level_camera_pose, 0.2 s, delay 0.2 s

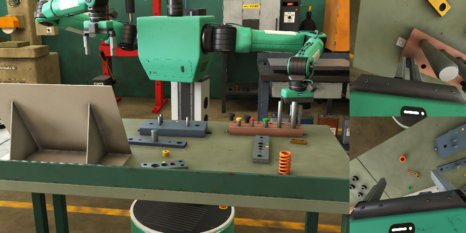R -299 167 1571, 0 100 0, 91 0 -42, 110. L 459 426 1451, 0 100 -1, -100 0 -9, 11. Base. Camera 474, 0 27 96, 100 2 0
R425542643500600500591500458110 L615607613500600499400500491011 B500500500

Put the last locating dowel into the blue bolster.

L614599613500600499400500491000
